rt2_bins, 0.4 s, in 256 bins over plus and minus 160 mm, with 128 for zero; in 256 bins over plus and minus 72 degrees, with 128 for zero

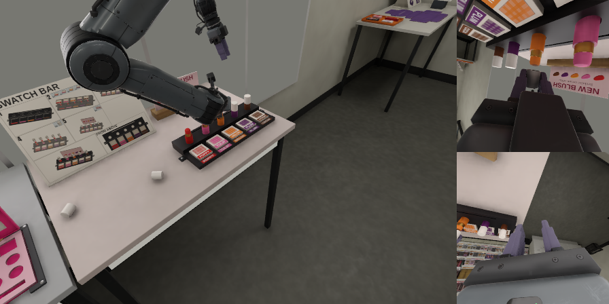R 480 -115 203, -29 -18 -94, 51 -86 0, 36. L 275 108 118, 59 -57 -57, 70 71 0, 27. Base. Camera -345 612 598, 56 -49 -67, -68 -73 -4

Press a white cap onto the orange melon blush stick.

0 128 128 128 128 128 128 157 128 127 125 128 128 128 255 128 128 128
